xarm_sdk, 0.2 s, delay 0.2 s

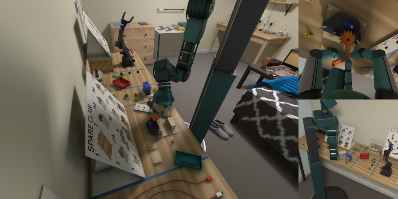R 120 332 61, 0 3 -100, 57 -82 -2, 14, tips 0 -16 136, 12 7 136, -13 7 136. Base. Camera 13 814 565, 27 -72 -64, -92 -38 5
arm.set_servo_cartesian([120.0, 331.6, 61.3, -178.6, -0.6, 34.4])
arm.set_gripper_position(78)
arm.move_thumb(0.0, -16.2, 136.1)
arm.move_index(12.5, 7.2, 135.8)
arm.move_middle(-12.8, 7.4, 135.7)
base.move(0.0, 0.0, 0.0)

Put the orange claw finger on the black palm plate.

arm.set_servo_cartesian([118.2, 330.4, 60.2, -179.0, -0.7, 34.4])
arm.set_gripper_position(0)
arm.move_thumb(0.0, -10.5, 132.5)
arm.move_index(8.5, 2.2, 131.8)
arm.move_middle(-8.8, 2.4, 132.7)
base.move(0.1, 0.0, 0.0)
